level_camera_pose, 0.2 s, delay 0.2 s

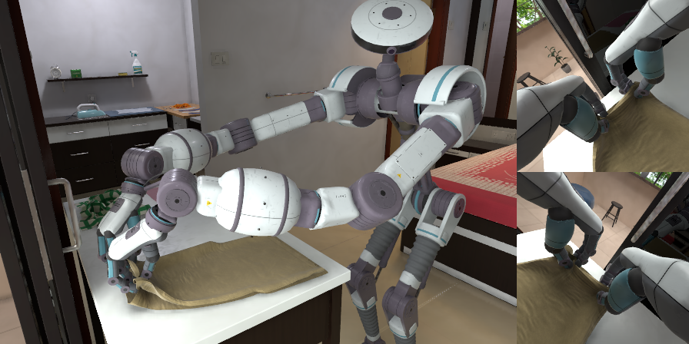R -345 480 804, 12 99 -4, -63 5 -78, 0, tips 24 52 150, 30 71 153, 6 72 152. L -290 479 714, 1 99 14, 96 -4 26, 0, tips 23 -51 150, 29 -72 153, 6 -71 153. Base. Camera 1394, -1 30 95, 100 3 0
R414620451512599496437505422000t500500500i500500500m500500500 L428620429501599514596496526000t500500500i500500500m500500500 B500500500

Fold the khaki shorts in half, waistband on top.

R418610454511599495437503422000t498499501i500498500m500500501 L433610432499599513597498525000t499501501i500503500m500498501
